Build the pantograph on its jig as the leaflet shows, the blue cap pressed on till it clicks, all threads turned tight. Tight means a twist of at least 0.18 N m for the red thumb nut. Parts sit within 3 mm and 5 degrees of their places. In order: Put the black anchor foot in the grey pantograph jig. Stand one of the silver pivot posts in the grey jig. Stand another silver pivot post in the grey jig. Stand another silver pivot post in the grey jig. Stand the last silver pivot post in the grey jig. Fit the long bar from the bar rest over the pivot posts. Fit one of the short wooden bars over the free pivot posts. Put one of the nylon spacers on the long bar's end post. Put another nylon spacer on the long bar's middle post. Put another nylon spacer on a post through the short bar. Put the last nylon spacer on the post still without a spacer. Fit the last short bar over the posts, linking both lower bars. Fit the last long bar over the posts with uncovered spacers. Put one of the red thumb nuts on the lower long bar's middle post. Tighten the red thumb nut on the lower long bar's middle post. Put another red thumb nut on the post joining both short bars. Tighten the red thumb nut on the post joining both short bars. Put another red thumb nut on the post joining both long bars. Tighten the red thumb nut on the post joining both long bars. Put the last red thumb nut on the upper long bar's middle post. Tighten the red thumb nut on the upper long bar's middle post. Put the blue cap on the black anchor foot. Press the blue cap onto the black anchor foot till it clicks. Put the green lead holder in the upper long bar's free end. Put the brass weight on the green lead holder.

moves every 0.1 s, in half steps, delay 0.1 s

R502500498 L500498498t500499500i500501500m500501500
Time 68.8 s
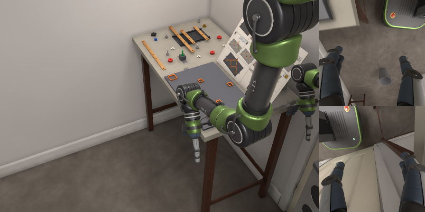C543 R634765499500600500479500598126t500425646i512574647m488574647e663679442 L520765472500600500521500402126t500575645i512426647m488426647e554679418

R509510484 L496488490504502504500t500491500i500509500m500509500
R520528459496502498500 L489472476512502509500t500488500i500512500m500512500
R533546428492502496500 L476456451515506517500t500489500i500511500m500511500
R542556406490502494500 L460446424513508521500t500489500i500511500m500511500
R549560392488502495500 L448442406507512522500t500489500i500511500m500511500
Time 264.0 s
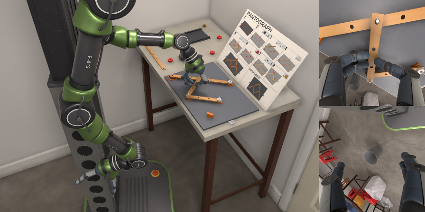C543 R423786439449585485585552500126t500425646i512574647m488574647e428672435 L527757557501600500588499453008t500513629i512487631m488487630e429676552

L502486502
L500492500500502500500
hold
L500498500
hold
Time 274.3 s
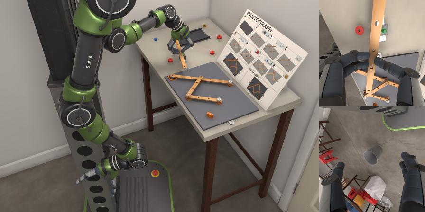C543 R423786439449585485585552500126t500425646i512574647m488574647e428672435 L517744603499600501599501510008t500513629i512487631m488487630e439677542

L599500385498532498500
L586498378498532496500
L576500372498532498500
L564500365498532498500
L556500361498530498500
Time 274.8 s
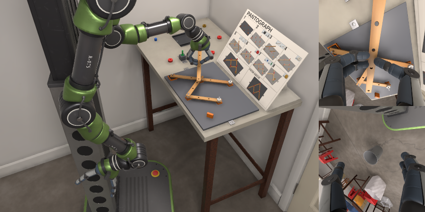C543 R423786439449585485585552500126t500425646i512574647m488574647e428672435 L537744577500600500599500486008t500513629i512487631m488487631e439678551

L545500358498530498500
L541500356498530498500
L539500354498530498500
L535502358498528498500
L532516378498524498500
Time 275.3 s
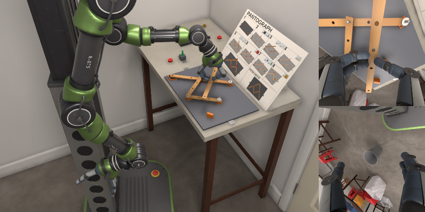C543 R423786439449585485585552500126t500425646i512574647m488574647e428672435 L545745548500600501594500465008t500513629i512487631m488487631e443679557

L524532405498520500500
L513538443
L507532474
L500520494
hold
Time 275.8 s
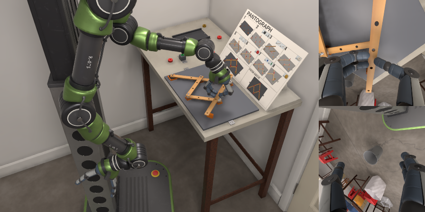C543 R423786439449584485585552500126t500425646i512574647m488574647e428672435 L550751529500600500589500453008t500513629i512487631m488487631e452679557

hold
hold
hold
L500504502
L502508502500502500500
L502512502
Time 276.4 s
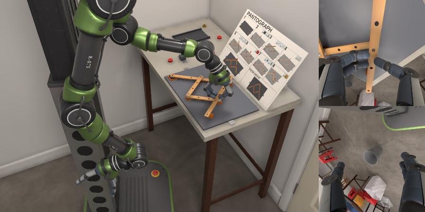C543 R423786439449584485585552500126t500425646i512574647m488574647e428672435 L550752529501600500588499453008t500513629i512487631m488487631e452679557

L500512502
L498514502
L498516500
L498516500
L498512500
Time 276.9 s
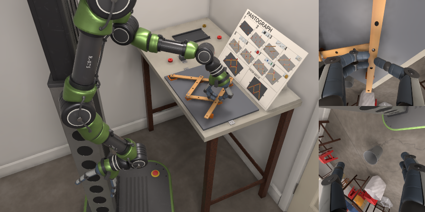C543 R423786439449585485585552500126t500425646i512574647m488574647e428672435 L550755529500600500588499453008t500513629i512487631m488487631e453679557

L498508500
L500504498
L502502500
hold
L500502502
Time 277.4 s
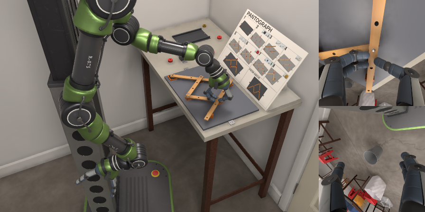C543 R423786439449584485585552500126t500425646i512574647m488574647e428672435 L550757529500600500588499453008t500513629i512487631m488487631e453679557

L498504500
hold
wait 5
L498500500
hold
hold
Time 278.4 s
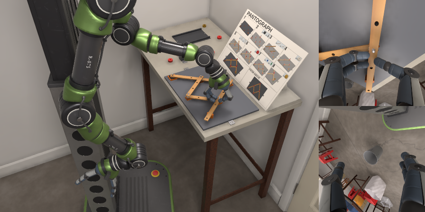C543 R423786439449584485585552500126t500425646i512574647m488574647e428672435 L550757529501600500588499453008t500513629i512487631m488487631e453679557

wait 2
Lt500497498i500502499m500502499
Lt500499500i500501500m500501500
Lt500502500i500498500m500498500
Lt500503500i500497500m500497500
Lt500505500i500495500m500495500
Lt500509500i500492500m500492500
Lt500508501
hold
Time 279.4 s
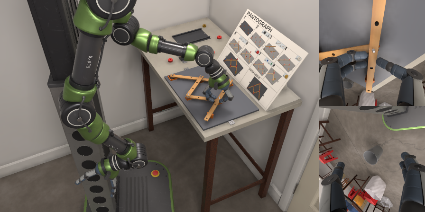C543 R423786439449584485585552500126t500425646i512574647m488574647e428672435 L550757529500600500588499453023t500521629i512480631m488480631e453679557

hold
hold
L500496500
L498492500
L498484500
L498478502
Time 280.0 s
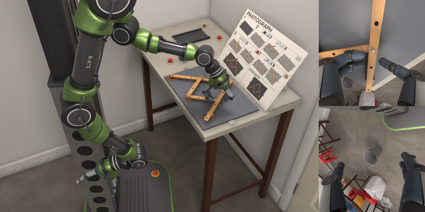C543 R423786439449584485585552500126t500425646i512574647m488574647e428672435 L550756529501600500588499453027t500523630i512478631m488478631e453679557

L500464502
L500444500
L500442500
L498462500
hold
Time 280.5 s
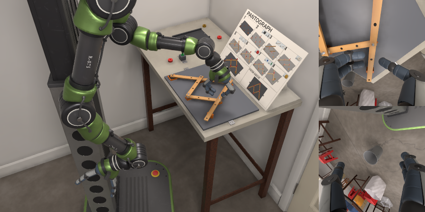C543 R423786439449584485585552500126t500425646i512574647m488574647e428672435 L550746529501600500588499453027t500523630i512478631m488478631e451679557

hold
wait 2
L500498500t500507507i500494506m500494506
Lt500523515i500478514m500478514
Lt500541516i500460516m500460516
Lt500542510i500455510m500455510
